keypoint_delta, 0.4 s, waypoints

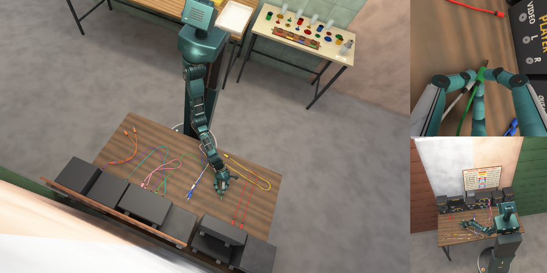R 251 1352 325, 1 63 -78, -86 -39 -32, 13, tips 0 -13 153, 15 9 152, -12 7 153. Base. Camera 1374, 10 88 47, 99 -11 0

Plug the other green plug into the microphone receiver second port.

R500497500489495495511505504t500505497i492495496m507496496 B500500500
